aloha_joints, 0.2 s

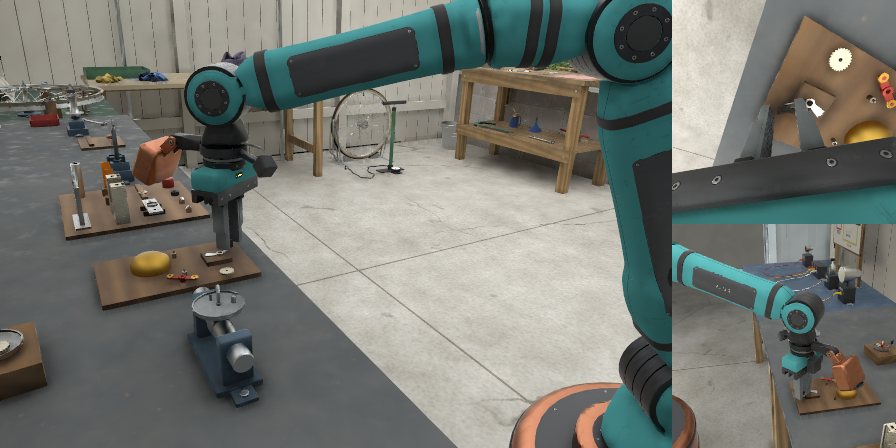R joints -27 17 88 0 75 19, 739 344 34, 0 0 -100, -13 99 0, 24. Camera 230 903 356, 46 -81 -37, -87 -50 2
[-0.469, 0.293, 1.532, 0.001, 1.314, 0.335, 0.22]

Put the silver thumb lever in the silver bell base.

[-0.470, 0.293, 1.531, 0.001, 1.316, 0.335, 0.08]
